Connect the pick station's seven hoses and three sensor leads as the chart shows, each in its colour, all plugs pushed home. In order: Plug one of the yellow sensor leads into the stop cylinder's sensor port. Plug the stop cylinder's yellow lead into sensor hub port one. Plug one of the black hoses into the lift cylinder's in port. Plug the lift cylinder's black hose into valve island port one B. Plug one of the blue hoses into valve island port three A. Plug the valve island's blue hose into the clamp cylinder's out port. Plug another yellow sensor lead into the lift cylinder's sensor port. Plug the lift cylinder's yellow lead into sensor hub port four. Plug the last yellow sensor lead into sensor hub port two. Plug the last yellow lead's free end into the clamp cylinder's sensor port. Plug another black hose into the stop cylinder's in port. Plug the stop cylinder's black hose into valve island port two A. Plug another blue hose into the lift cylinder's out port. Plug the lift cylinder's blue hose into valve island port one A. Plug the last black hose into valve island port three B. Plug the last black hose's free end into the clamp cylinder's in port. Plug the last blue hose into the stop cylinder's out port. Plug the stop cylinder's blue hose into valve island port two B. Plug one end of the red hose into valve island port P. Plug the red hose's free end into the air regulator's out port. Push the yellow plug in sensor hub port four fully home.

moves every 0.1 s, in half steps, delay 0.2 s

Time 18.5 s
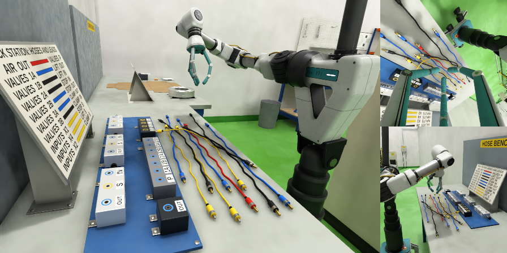C520 R512535480516589458556457430024t500482699i516510700m484510700e565509559

R494498426497456510500e432490462
R490494427499454514500e434482460
R478494429497452516500e436478459
R472494432497450520500e442470459
R469492436499452522500e442462455
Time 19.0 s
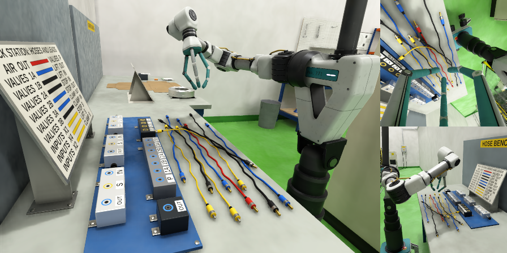C520 R511536466524589461577458452024t500482699i516510700m484510700e549512551

R469488442501454522500e450454457
R469486448503456522500e458446460
R468484454505458522500
R470484460507460522500
R470484466509462523500
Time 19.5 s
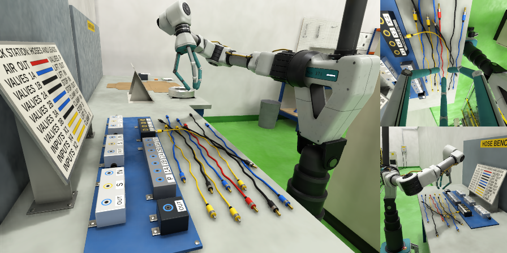C520 R504535454524592469593470481024t500482699i516510700m484510700e536504541

R469482472511466521500
R471478478513468521500e500408472
R473476485513472519500e509394476
R474474491513474519500e519392483
R474470499513476519500e517410481
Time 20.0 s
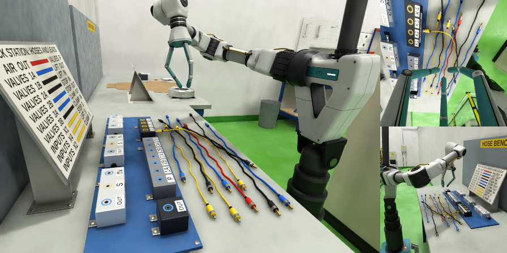C520 R497533448517596480599484505024t500482699i516510700m484510700e528497532

R476474501513478517500e511432479
R476476503513482517500e511444483
R478476505513484515500e511452485
R484478507511488513500e511460487
R486480507509488511500e511466489
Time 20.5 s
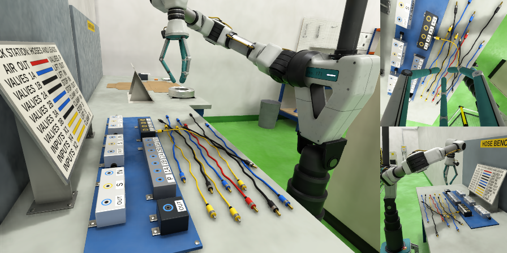C520 R492529448509599490598493519024t500482699i516510700m484510700e531478527

R488482505508490508500e510472493
R490482505508492506500e508478494
R494486504506496506500e506484496
R496490502e504490498
hold
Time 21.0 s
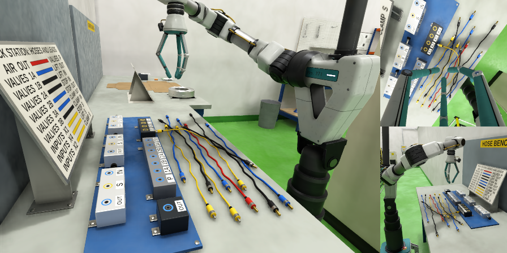C520 R487525450502600498596499528024t500482699i516510700m484510700e533470525

R502496500
hold
hold
R519500475500508500500
R539506450500520500500
R563520413500532500500
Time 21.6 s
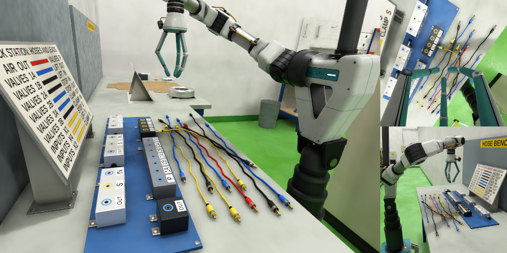C520 R486524451500600500596500528024t500482699i516510700m484510700e534469524

R582534390502544500500e483472451
R591544377500550500500e481466439
R597550371500552500500
R597552371500554500500
R599554371498554500500
